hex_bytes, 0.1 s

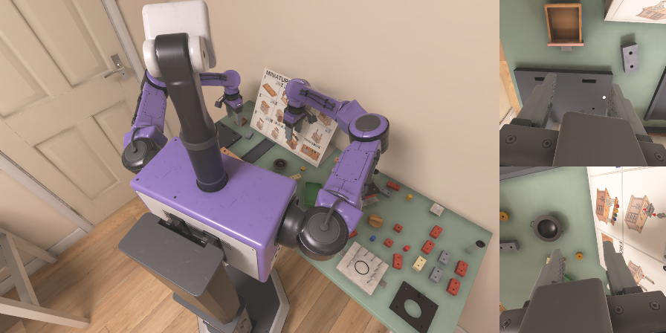R 146 726 756, 0 100 0, 69 0 72, 51. L -115 789 944, -1 100 -1, 62 0 -79, 66. Base. Camera 865, -4 78 63, 100 5 0

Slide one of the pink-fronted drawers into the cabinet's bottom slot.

80080080080080080075A84F7C28858008137744B5800800800
